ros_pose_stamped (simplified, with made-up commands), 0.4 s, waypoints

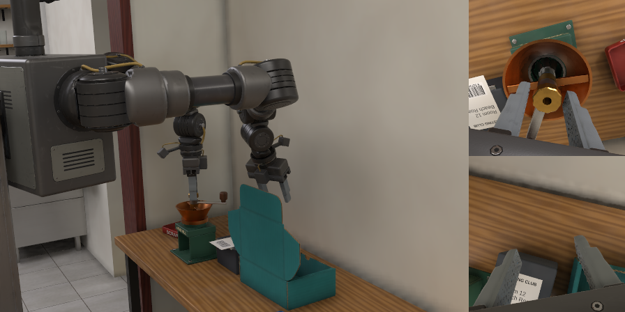R 668 -135 199, 42 9 -91, 20 -98 0, 60. L 557 97 189, 0 0 -100, 67 74 0, 38. Base. Camera -558 -1293 664, 67 72 -20, 73 -68 -4
right_pose: {position: {x: 0.6679, y: -0.1346, z: 0.1992}, orientation: {x: -0.971, y: -0.100, z: -0.216, w: 0.023}}
right_gripper: {position: 0.0603}
left_pose: {position: {x: 0.5570, y: 0.0965, z: 0.1887}, orientation: {x: 0.360, y: 0.933, z: 0.001, w: 0.001}}
left_gripper: {position: 0.0380}
base: {forward: 0.0000, left: 0.0000, turn_left: 0.000}

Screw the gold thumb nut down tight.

right_pose: {position: {x: 0.6681, y: -0.1344, z: 0.1989}, orientation: {x: -0.971, y: -0.100, z: -0.216, w: 0.023}}
left_pose: {position: {x: 0.5569, y: 0.0971, z: 0.1883}, orientation: {x: 0.358, y: 0.934, z: 0.000, w: 0.001}}
left_gripper: {position: 0.0000}
